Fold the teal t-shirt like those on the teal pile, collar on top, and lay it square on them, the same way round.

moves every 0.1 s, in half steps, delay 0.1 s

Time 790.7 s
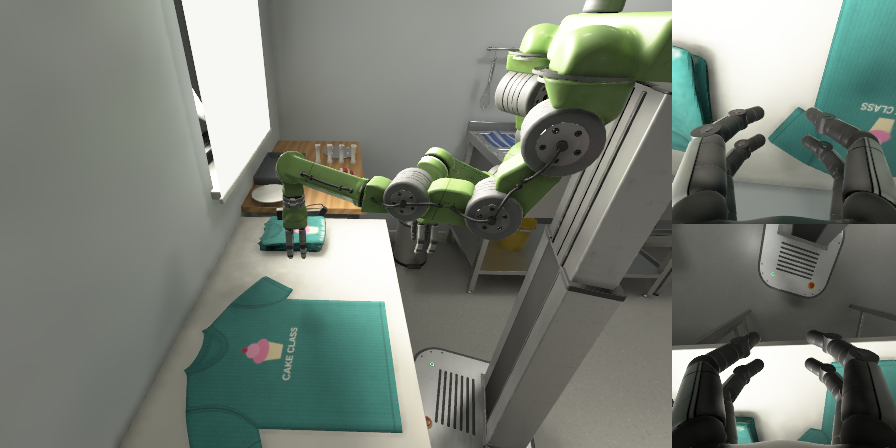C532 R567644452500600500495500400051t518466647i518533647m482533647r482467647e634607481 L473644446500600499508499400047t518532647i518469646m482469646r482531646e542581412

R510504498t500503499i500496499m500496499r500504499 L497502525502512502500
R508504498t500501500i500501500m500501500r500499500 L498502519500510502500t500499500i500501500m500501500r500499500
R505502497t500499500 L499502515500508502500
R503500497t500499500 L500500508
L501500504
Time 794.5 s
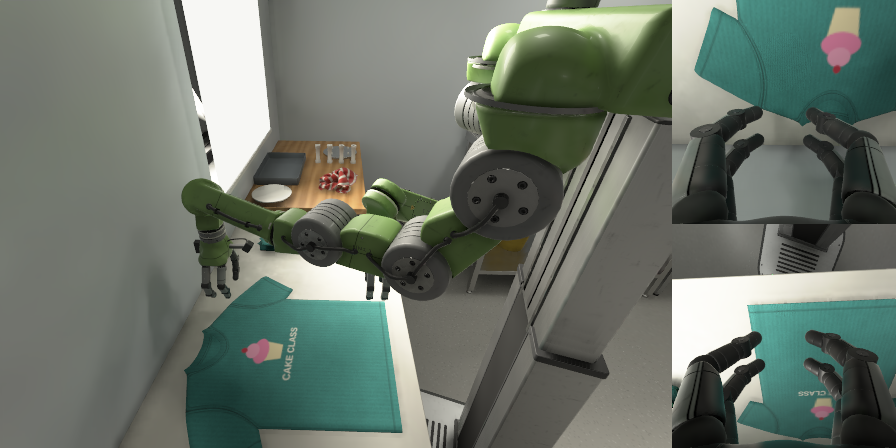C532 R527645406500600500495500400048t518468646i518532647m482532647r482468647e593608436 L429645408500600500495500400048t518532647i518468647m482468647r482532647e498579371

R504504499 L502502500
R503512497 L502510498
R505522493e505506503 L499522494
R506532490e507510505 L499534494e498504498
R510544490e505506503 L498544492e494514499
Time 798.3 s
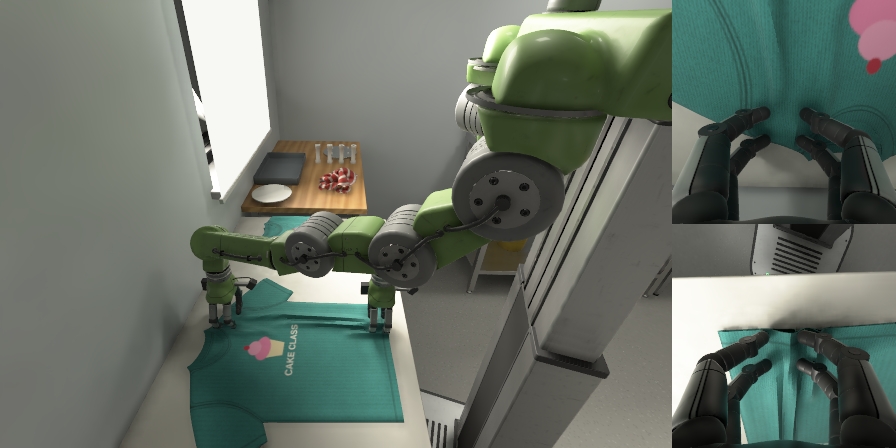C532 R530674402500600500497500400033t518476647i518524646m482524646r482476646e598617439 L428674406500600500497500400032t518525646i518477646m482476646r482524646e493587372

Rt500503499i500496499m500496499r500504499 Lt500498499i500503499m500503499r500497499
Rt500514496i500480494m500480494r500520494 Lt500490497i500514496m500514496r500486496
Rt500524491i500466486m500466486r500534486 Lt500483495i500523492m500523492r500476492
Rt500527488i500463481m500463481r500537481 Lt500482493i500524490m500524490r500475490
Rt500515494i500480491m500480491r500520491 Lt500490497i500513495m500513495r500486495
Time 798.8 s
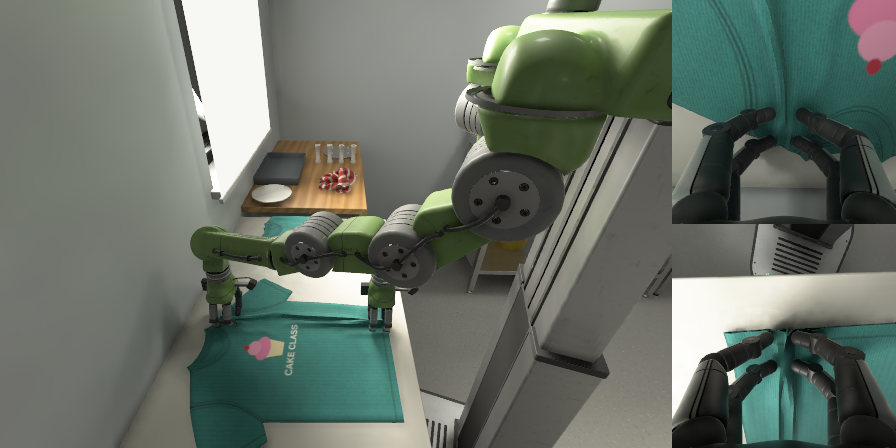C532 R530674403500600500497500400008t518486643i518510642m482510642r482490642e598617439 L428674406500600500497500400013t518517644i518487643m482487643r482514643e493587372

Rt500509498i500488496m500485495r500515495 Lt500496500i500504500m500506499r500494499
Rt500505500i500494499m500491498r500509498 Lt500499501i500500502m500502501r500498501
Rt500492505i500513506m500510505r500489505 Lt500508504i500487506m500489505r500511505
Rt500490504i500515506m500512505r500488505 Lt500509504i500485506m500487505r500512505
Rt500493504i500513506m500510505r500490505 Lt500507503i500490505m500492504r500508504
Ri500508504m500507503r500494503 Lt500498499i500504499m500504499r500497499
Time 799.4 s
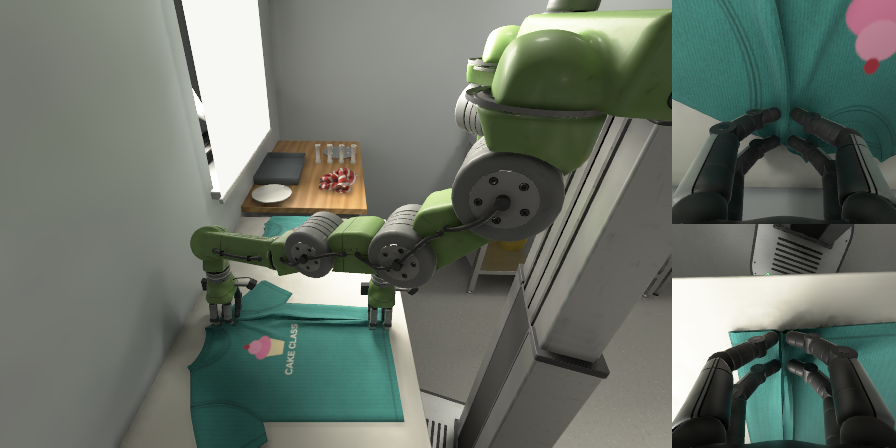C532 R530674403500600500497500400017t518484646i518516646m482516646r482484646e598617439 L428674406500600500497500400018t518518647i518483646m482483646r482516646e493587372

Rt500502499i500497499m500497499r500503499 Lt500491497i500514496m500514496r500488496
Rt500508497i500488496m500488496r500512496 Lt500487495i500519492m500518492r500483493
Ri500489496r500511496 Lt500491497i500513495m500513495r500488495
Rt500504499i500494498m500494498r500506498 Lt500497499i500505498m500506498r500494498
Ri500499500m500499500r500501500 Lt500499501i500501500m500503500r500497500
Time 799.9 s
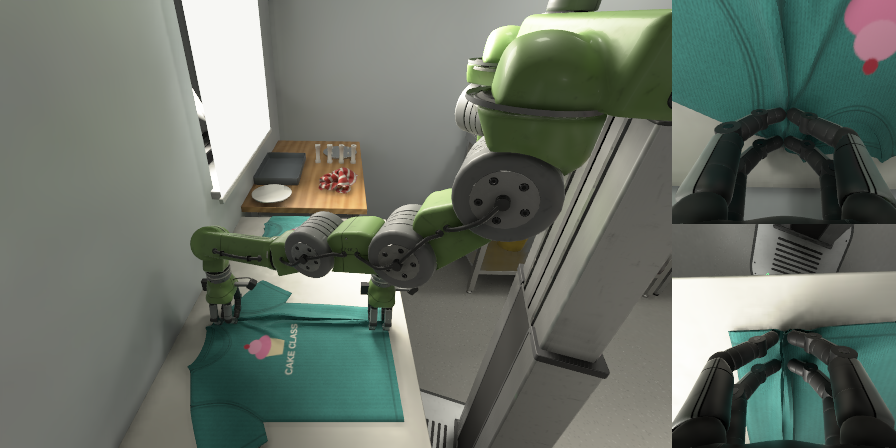C532 R530674403500600500497500400006t518489645i518510645m482510645r482490645e598617439 L428674406500600500497500400000t518510644i518494643m482492644r482508644e493587372

Rt500501500i500499500m500498500r500502500 Lt500499500i500502499m500504499r500496499
Rt500503499i500496498m500495498r500505498 Lt500496499i500505499m500507498r500494498
Rt500505498i500492497m500491497r500508497 Lt500494498i500507498m500509497r500491497
Rt500512495i500483492m500482491r500518491 Lt500489495i500515493m500517492r500483492
Rt500519490i500473485m500472484r500527484 Lt500483491i500523486m500525485r500475485
Rt500524486i500467478m500466477r500534477 Lt500476486i500532478m500534477r500466477
Rt500524485i500466477m500465476r500535476 Lt500475485i500533477m500535476r500465476
Lt500475485m500535476
hold
Lt500475485
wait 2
R502498500 L502496498
R502484500e500484498 L502484498e496482501
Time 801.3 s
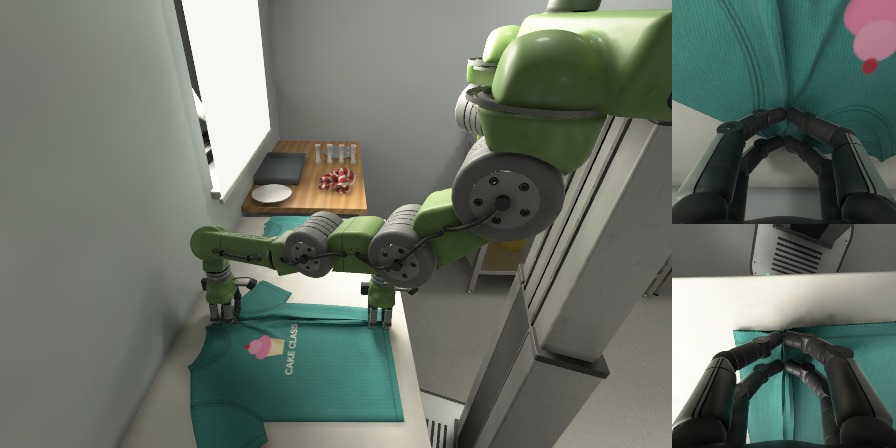C532 R530674403500600500497500400000t518492644i518507644m482508644r482492644e598617440 L428674406500600500497500400000t518509645i518495644m482493645r482507644e493587372

R502466500e498466498 L502466500e498464500
R502450500e498454498 L502448500i500533477e498452500
R502444500e498452498 L504440499e502452500
R502444500e498452498 L502442500m500535475e500452500
R502452500e498452498 L502450500e496452501
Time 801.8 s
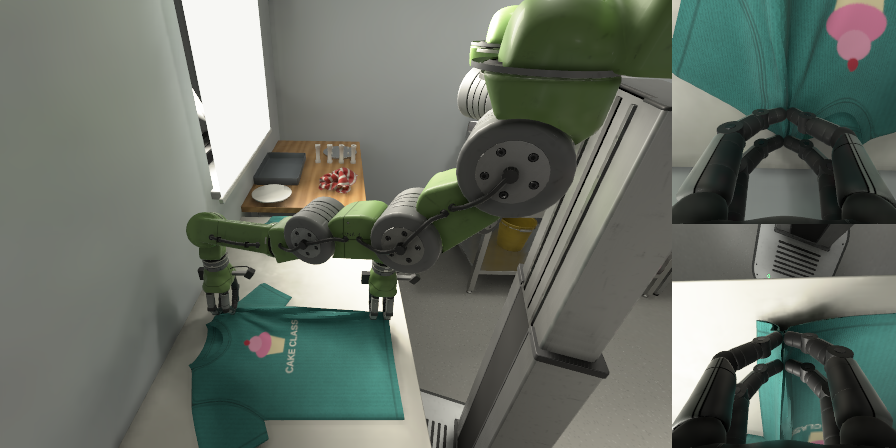C532 R530662403500600500497500400000t518492644i518507644m482508644r482492644e598606440 L428662406499600500497500400000t518509645i518495644m482493645r482507644e494577371

R502458500e498454498 L503458497e496452501
R502468500e498456498 L502466498e492452502
R502482500 L502482500e495470503
hold
hold
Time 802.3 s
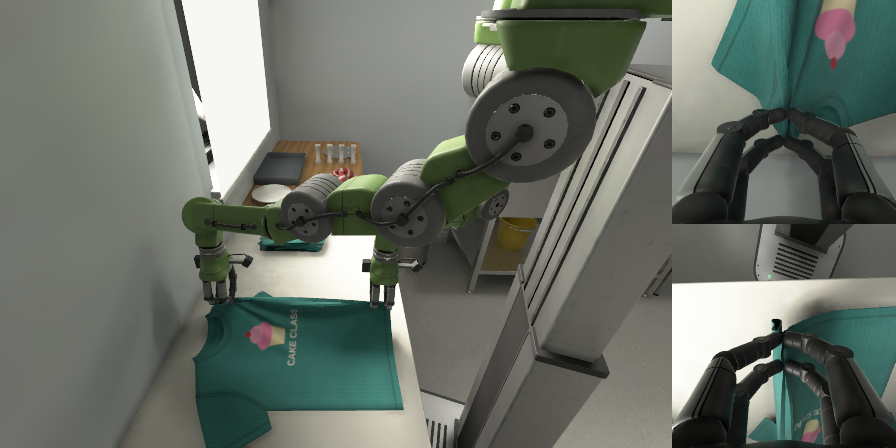C532 R530655403500600500497500400000t518492644i518507644m482508644r482492644e598598440 L428655406500600500497500400000t518509645i518495644m482493645r482507644e493568372

hold
hold
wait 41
R502498498 L503496497
R502496498 L503494497
R502490498 L502490498
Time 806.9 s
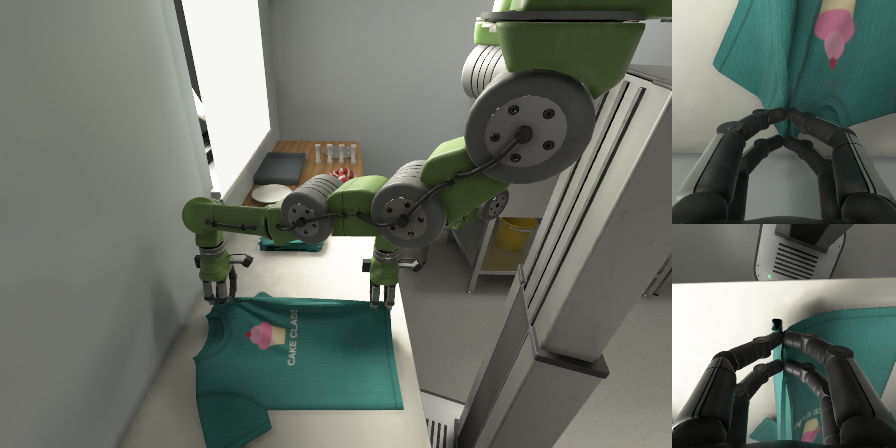C532 R530655403500600500497500400000t518492644i518507644m482508644r482492644e598598440 L428655406500600500497500400000t518509645i518495644m482493645r482506644e494568371

R502486498 L502486498
R503482497 L503480495
R503480497 L505478493500498500500
R503474497500498502500 L503472493
R502470498 L502470491500498502500
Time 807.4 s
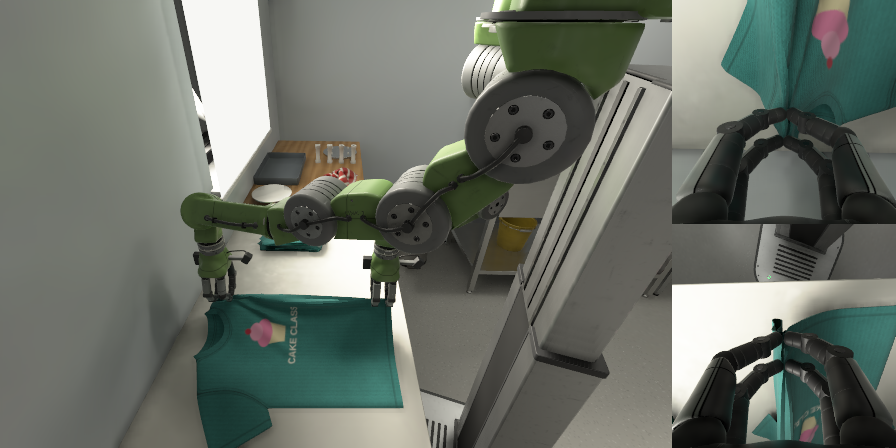C532 R531651402500600500497500400000t518492644i518507644m482508644r482492644e598597440 L428651405499600500498500400000t518509645i518495644m482493645r482506644e495569370

R503466497500498502500 L502466489500498502500
R504464499500498502500 L503462487500498502500
R504458499501496504500 L503456487500496502500
R504456499501496504500 L501454485501496504500
R502452500501496504500 L502452483501496504500
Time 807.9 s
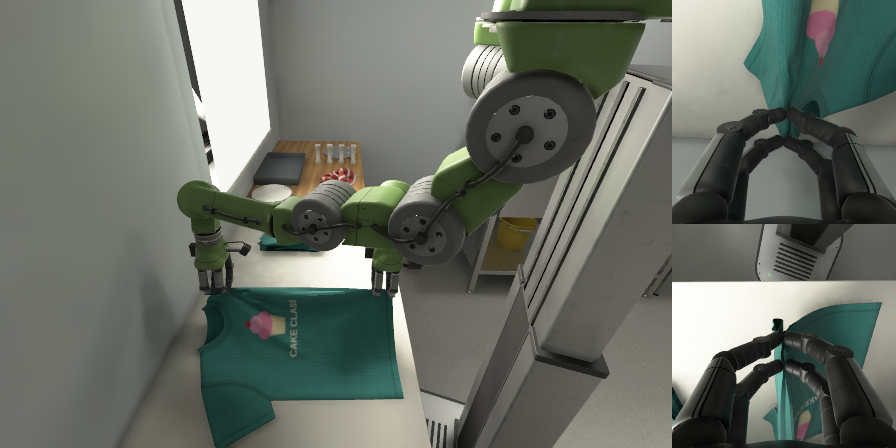C532 R531643402497600500499500400000t518492644i518507644m482508644r482492644e598595440 L428643402498600500500500400000t518509645i518495644m482493645r482506644e498569368

R502450502503494503500 L502448479499494504500
R502448502503494505500 L502448479499494504500
R502450502501494506500 L502448479501494506500
R500452502501492506500 L503450477501492506500
R501452504504492507500 L502450473502492508500
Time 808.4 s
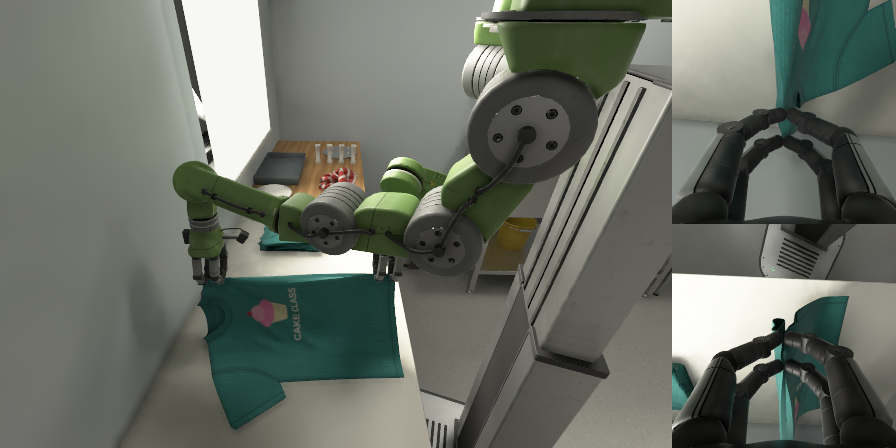C532 R531630402493600500504501400000t518492644i518507644m482508644r482492644e598591440 L428630398493600501504501400000t518509645i518495644m482493645r482506644e503569364

R501452504504492509500 L502450471502490508500
R501450506504490509500 L502452471502490510500t500475485
R497452507505488511500t500524486 L501452469504488509500
R496452509505488511500 L503452465505488511500
R496454509505488513500 L503452465505488511500
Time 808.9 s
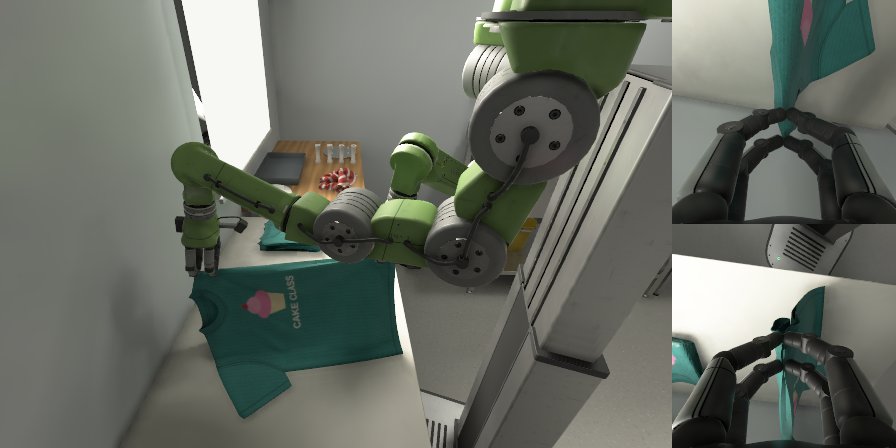C532 R530618404485599502513504401000t518492644i518507644m482508644r482492644e599586441 L428618390485599503513505401000t518509645i518495644m482493645r482506644e508569359

R494454511507486513500e503492505 L505454464505488513500e524496480
R493456514509486512500 L505454464507486513500
R491456516509486512500 L505456464507486513500r500465476
R492460518509486512500 L503460467506484511500
R491462523507486513500e513482505 L503462469506484511500m500536475
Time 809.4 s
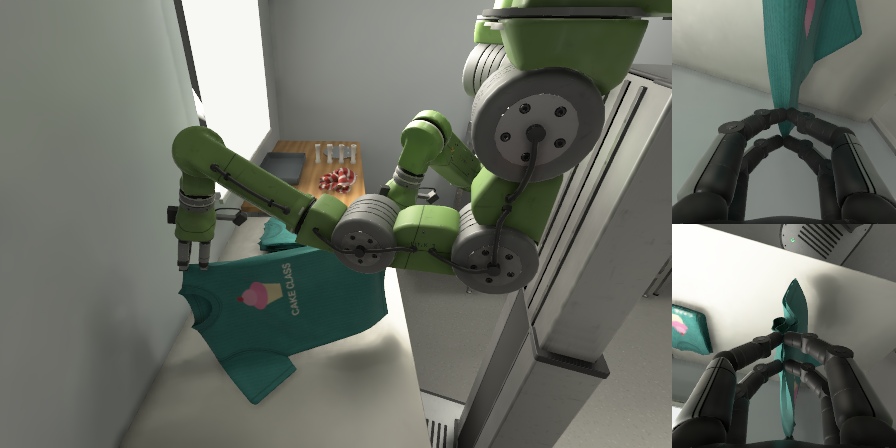C532 R528606407474596505523512403000t518492644i518507644m482508644r482492644e600582443 L428606381473596506523512403000t518508645i518497643m482493645r482506644e514569354

R487464525508484510500e511492502 L506462470506484511500
R485464526508484510500e505500497 L506464470508484510500
R482466531511484512500e500504492 L506466470508484510500t500475485
R477464534511482512500 L503464469510482510500
R469464537513480512500 L503464469510482510500i500532477r500469478
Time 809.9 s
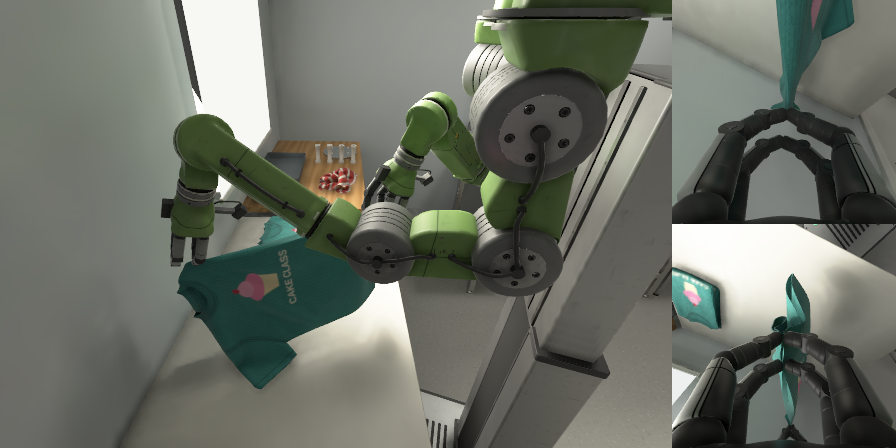C532 R523597414463593508535521409000t518492644i518507644m482508644r482492644e602581442 L429597374463593508535522409000t518508645i518497643m482495645r482502643e519571350

R465466538512480510500e489506480 L503466469510480510500e507500492
R461466539512480510500e481508478 L501466469512480510500e515500486
R458468540513480512500e487502486 L501466469514478509500m500535474e512502487
R452468541515480511500 L503468469514478509500
R450472542517480511500 L504472471514478509500
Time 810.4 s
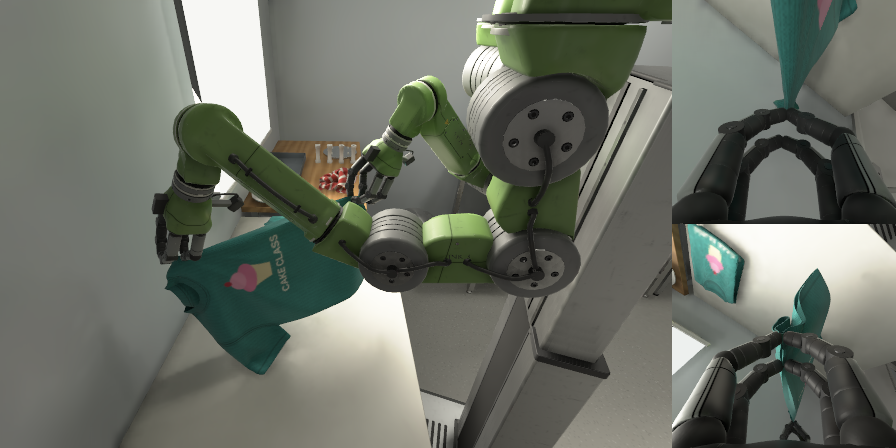C532 R513588424454588509548534419000t518492644i518507644m482508644r482492644e599581437 L428588366453588510548535419000t518508645i518497643m482494645r482503643e523572346

R447472540516478509500m500465476 L504474472514480507500
R447476538516478509500 L503476477514480507500
R445478537514480509500i500466477 L504480479514480507500
R445482537514482507500 L502482481513482505500
R444486535514484507500r500536476 L502484483513482505500
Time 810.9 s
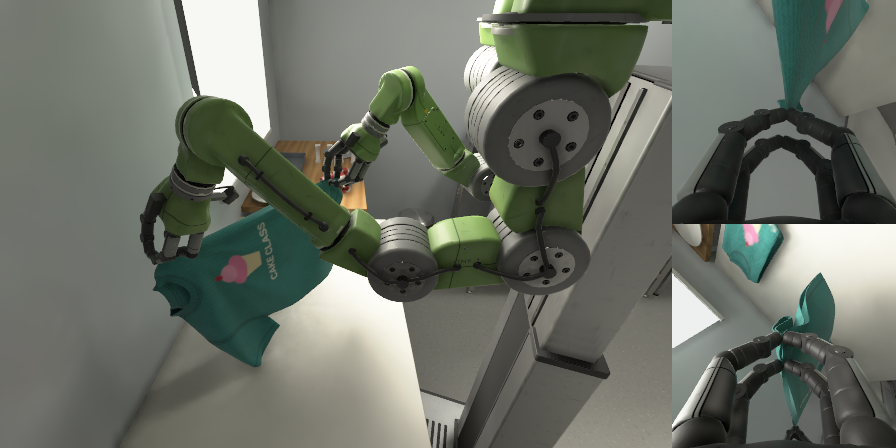C532 R499582435446583512559547435000t518492644i518507644m482507644r482492644e590581433 L428582359445583512559548435000t518508645i518497643m482494645r482503643e525574344

R446490532514484507500 L501488487513484505500
R445492528513484505500e451508500 L502494489511484504500e503504497
R445494528513484503500 L502494491511484504500
R443494529511486504500 L499494496511486504500
R443494531511486506500 L498494498513486503500
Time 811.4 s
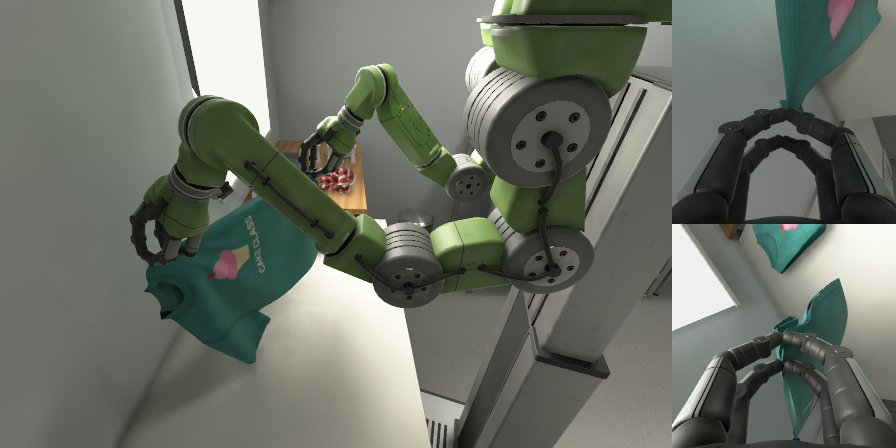C532 R482579444441580513566557451000t518492644i518507644m482507644r482492645e575581434 L428579356440579513566558451000t518508645i518497643m482494645r482503643e527576342

R441494531511486506500 L496494501513486503500
R441494531513486505500t501524485i500465475r500536475 L497494503513486503500
R439494532513488503500 L495494507511488502500
R439496532513488503500m500465476 L496494509511488502500
R441496531511488504500 L494496510511488502500
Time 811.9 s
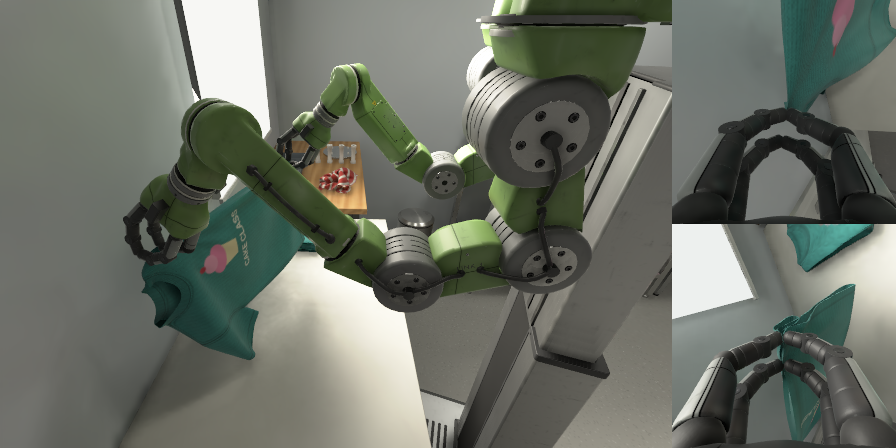C532 R468578451438577514570562464000t518492644i518507645m482507644r482492645e565580436 L426578356437577514569563465000t518508645i518497643m482494645r482503643e526577342

R445498528509488504500 L492496510511488502500
R450496525509490502500 L492496512509490502500
R455496520509492502500 L494496511508492500500
R461498519507494503500 L496498511506494501500
R465498516504494501500 L496498509506494501500
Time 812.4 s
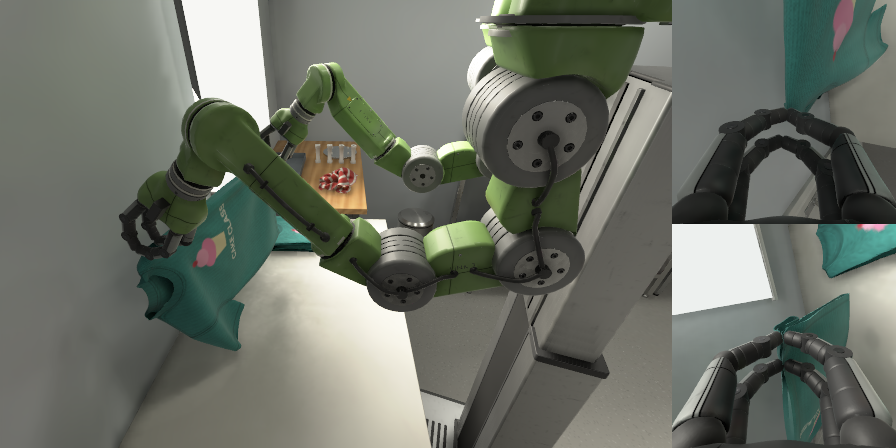C532 R453577459436575514572566477000t518492644i518507645m482507644r482492645e554577439 L424577359435575514571566477000t518507644i518498643m482494645r482503643e525578343

R470500515504494501500 L496498509504494501500
R474498512504494501500 L495498507504496501500t501500503i500498504m500502502r500502504
R482500510504496501500 L497498507504496499500
R487496507 L499498504t500498502r500500503
R493498504502498502500 Lt500494497i500506498m500509496r500493497
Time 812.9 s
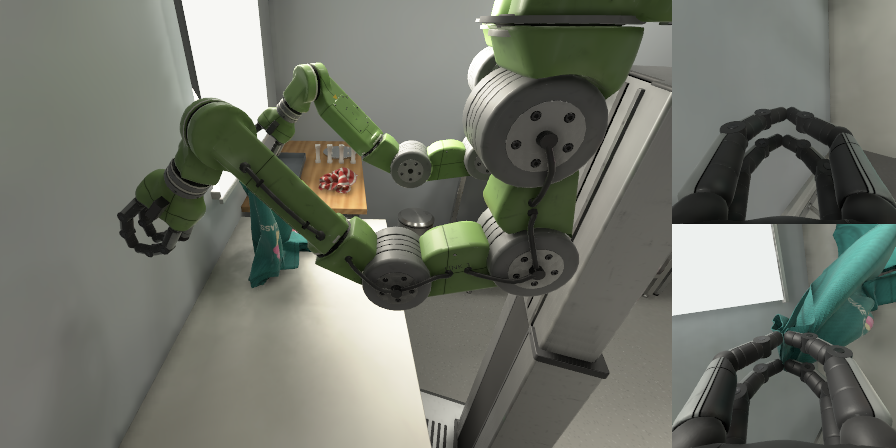C532 R445577463435574514573567483000t518492644i518507645m482507644r482492645e548575441 L422577362435574514573567484000t519509648i518495647m482493648r482506647e523578344

R497498503 L502498502t500494497m500509496r500493497
L502498502r500493497
Lm500508497
hold
Li500505498m500507497r500494497
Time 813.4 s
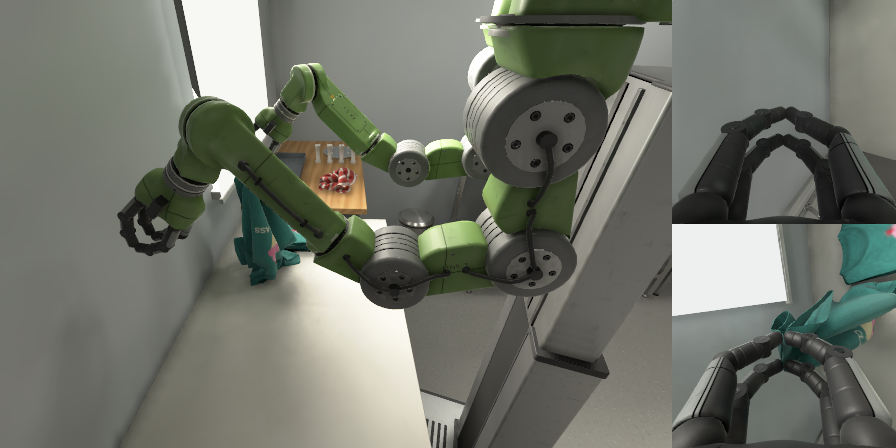C532 R444577463434574514572567484000t518492644i518507645m482507644r482492645e547575441 L422577362435574514573567484000t518507647i518495646m482494647r482506647e523578344

hold
hold
Lt500496498
Lm500506497
Lr500495498
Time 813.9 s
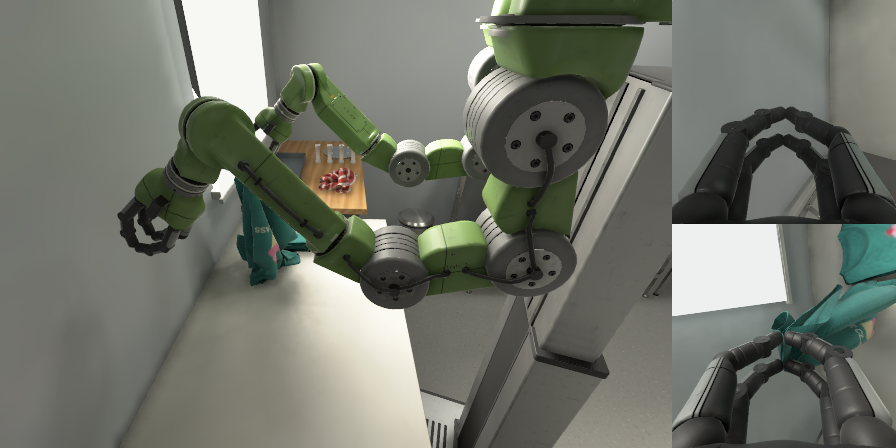C532 R444577463434574514572567484000t518492644i518507645m482507644r482492645e547575441 L422577362435574514573567484000t518508647i518495647m482494647r482506647e523578344

Li500504498
hold
Lt500496498
Lm500505497
hold
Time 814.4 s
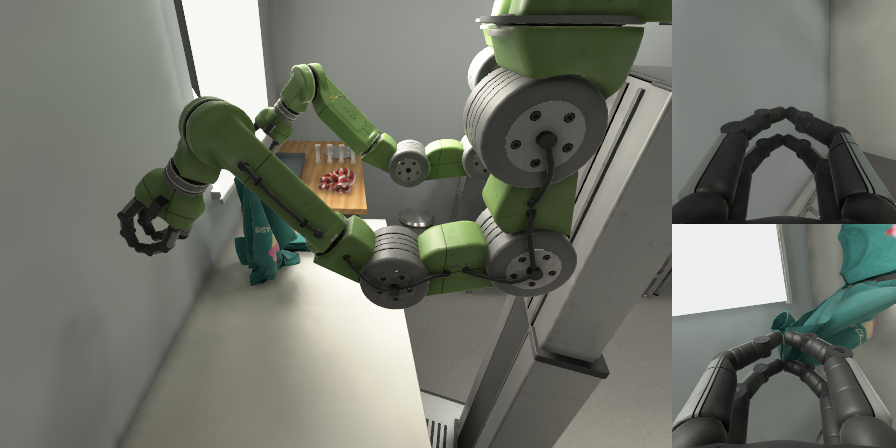C532 R444577463434574514572567484000t518492644i518507645m482507644r482492645e547575441 L422577362435574514573567484000t518508647i518495646m482494647r482506647e523578344

hold
Lt500497498
Lr500496497
Li500503498
Lr500496498
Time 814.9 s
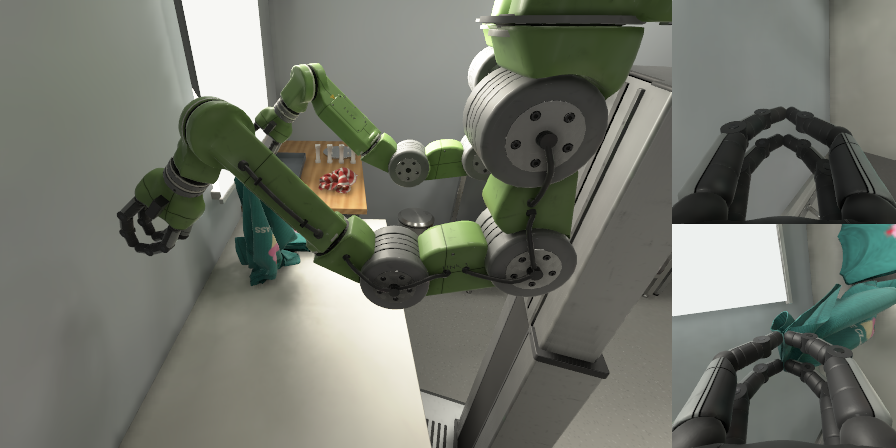C532 R444577463434574514572567484000t518492644i518507645m482507644r482492645e547575441 L422577362435574514573567484000t518508646i518496646m482493647r482506646e523578344

hold
hold
Lr500496498
Lm500504498
hold
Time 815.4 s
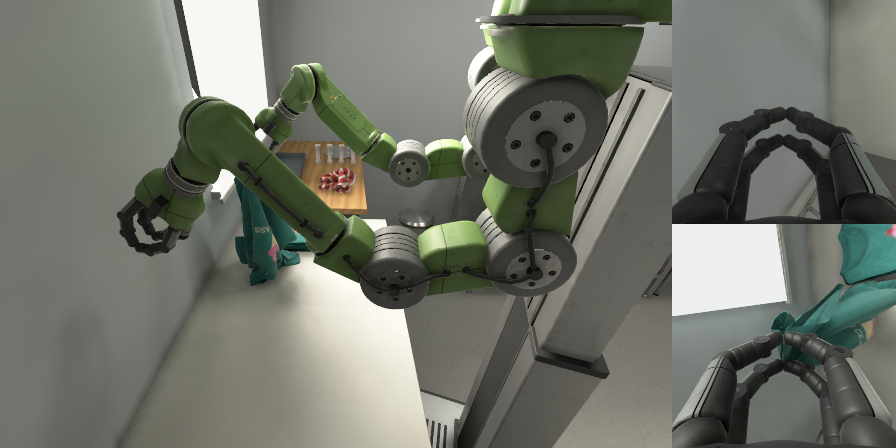C532 R444577463434574514572567484000t518492644i518507645m482507644r482492645e547575441 L422577362435574514573567484000t518508646i518495646m482494646r482506646e523578344

Li500503499
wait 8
Lr500497499
Lm500504498
L504498499
R504494499 Lr500497498
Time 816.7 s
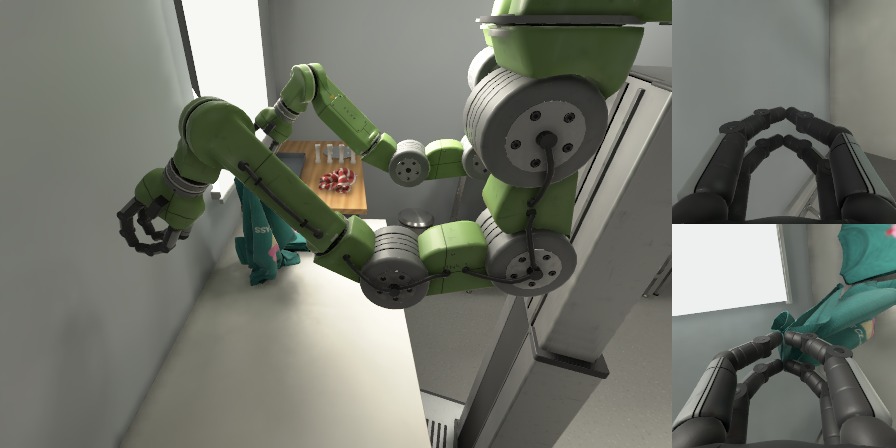C532 R444577463434574514572567484000t518492644i518507645m482507644r482492645e547575441 L422577362435574514573567484000t518508646i518495646m482493646r482506646e523578344

R504490499500498502500 L506500499
R504484499 L507502496
R504480499501498504500 L511504495t500499499i500501499m500502499r500498499
R506474499499498504500 L511506495498502502500t500502499i500497500m500498499r500502500
R508468498499496506500 L513508493t500506500i500492501m500492500r500508501
